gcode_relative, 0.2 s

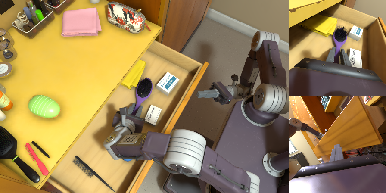R 301 -160 689, 69 68 24, 72 -63 -28, 0. L 503 65 719, 18 -80 -57, -97 -23 1, 21. Camera 321 419 1584, 19 -43 -88, -86 -51 7

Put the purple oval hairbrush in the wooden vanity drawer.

T2 G91 G1 X-0.5 Y-0.4 Z-10.5 A0.3 B-0.1 C-0.1 S0.0
